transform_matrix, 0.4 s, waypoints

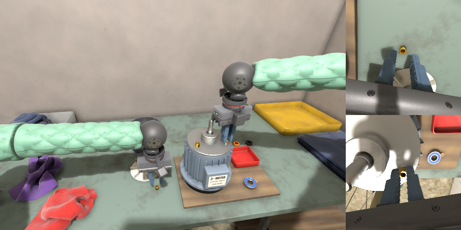R 504 -368 214, -1 0 -100, -1 -100 0, 12. L 555 -127 48, 0 0 -100, 22 98 0, 23. Camera 145 -37 568, 81 -31 -50, -36 -93 0
right matrix: 1.000 -0.013 -0.005 0.504 -0.013 -1.000 0.000 -0.368 -0.005 0.000 -1.000 0.214; gripper: 0.012
left matrix: -0.975 0.221 -0.003 0.555 0.221 0.975 0.002 -0.127 0.003 0.001 -1.000 0.048; gripper: 0.023

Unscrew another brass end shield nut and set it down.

right matrix: 0.999 0.047 -0.003 0.504 0.047 -0.999 0.001 -0.368 -0.003 -0.001 -1.000 0.216; gripper: 0.000
left matrix: -0.978 0.210 0.002 0.555 0.210 0.978 -0.003 -0.128 -0.002 -0.002 -1.000 0.047
